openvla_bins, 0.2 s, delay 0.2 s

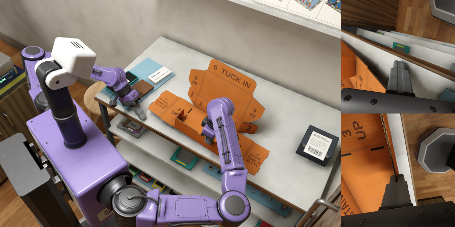R 151 104 1287, -9 57 82, -59 63 -51, 2. L -124 11 1432, 52 78 35, -62 6 78, 0. Base. Camera 1131, 0 -64 -77

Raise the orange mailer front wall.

128 128 128 128 128 128 0 138 118 136 128 128 128 0 128 128 128
